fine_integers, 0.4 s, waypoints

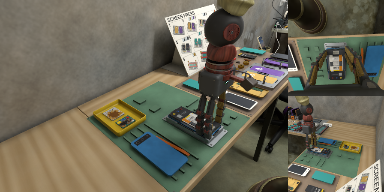R 479 209 45, 0 0 -100, 46 89 0, 67. Camera 479 691 437, 34 -78 -52, -93 -35 -9
47857,20948,4547,7480,30500,-14,6682

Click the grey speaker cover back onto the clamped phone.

47820,20950,4219,7468,30437,23,8196
